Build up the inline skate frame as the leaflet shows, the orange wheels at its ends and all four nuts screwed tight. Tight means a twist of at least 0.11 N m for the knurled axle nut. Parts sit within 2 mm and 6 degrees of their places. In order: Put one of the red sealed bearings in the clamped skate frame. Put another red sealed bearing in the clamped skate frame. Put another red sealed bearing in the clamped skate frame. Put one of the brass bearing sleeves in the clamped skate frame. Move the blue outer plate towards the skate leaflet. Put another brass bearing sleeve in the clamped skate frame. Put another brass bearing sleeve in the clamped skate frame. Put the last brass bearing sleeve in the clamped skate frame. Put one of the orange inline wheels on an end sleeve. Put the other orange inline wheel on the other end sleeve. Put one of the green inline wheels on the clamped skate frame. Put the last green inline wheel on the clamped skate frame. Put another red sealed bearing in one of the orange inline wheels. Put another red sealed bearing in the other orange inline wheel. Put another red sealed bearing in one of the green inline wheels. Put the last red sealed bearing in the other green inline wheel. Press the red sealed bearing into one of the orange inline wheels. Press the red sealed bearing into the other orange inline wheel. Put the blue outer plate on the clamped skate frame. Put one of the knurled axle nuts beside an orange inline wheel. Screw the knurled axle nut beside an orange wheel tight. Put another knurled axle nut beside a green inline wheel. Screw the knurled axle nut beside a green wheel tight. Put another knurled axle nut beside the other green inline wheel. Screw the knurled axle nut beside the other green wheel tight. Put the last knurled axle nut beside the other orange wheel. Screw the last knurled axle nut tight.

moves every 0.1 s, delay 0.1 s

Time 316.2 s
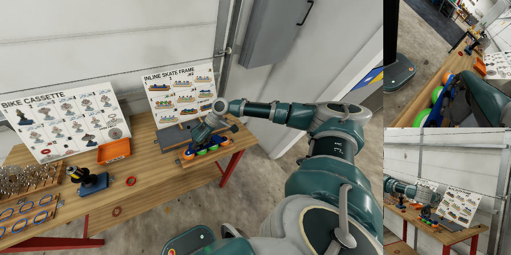C548 R512633335501600500405501468006t517531606i518561607m507545563r490542556l478542551e599563302 E477548

R500501497501541501500
R500501497500537500500
R500501497500535500500
R500501497500535500500
R499501497501535500500
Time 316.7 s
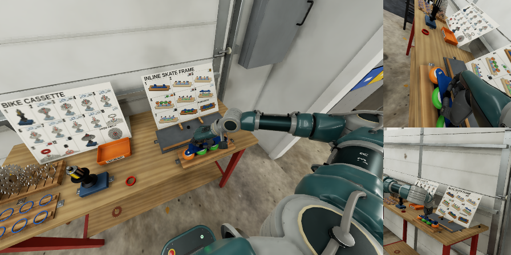C548 R512633335501600500407501538006t517532606i518562608m507545563r490542556l478542551e605562295 E477548

R499501497501536500500
R499501497500538500500
R499501497500540500500
R499500497501545500500e482509522
R498500497501551500500
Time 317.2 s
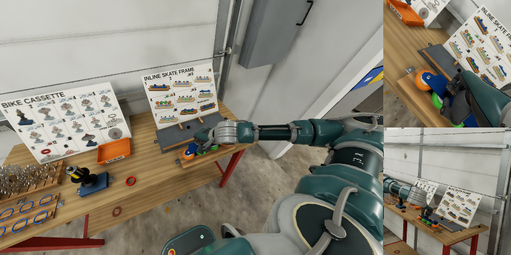C548 R513633334501600500452501588006t517532606i518562608m507545563r490542556l478542551e601565300 E477548

R498500497501556500500
R498501497500557500500e453522538
R498501498500557499500
R498500498500557499500e450518529
R498500498501543499500e463508520
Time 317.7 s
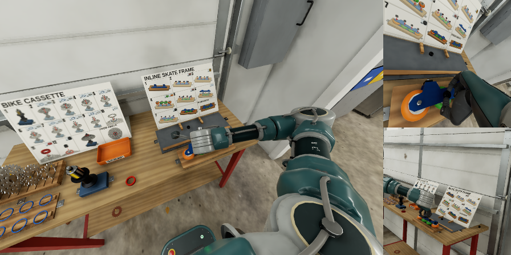C548 R513633334501600500539500592006t517532606i518562608m507545563r490542556l478542551e583573315 E477548

R498500498501521499500
hold
hold
Rt500503499r500501499
Rt500502499i501496498e501495501
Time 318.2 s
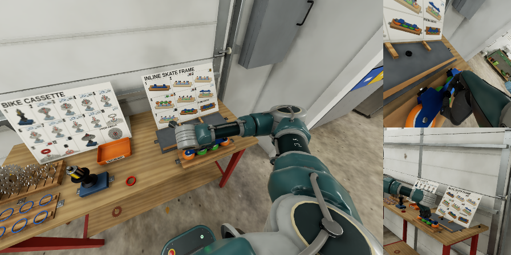C548 R513633333501600501571499571006t517532606i518562608m507545563r490542556l478542551e574576320 E477548

R498500499500495500500t500499500i500499500r500499500e504489501
R499500500500476500500i500501500r500499500e517480495
R500500500499456500500t501498500i500502500
R501500499499445499500t500497500
R501499499500443500500t500496500i500503500
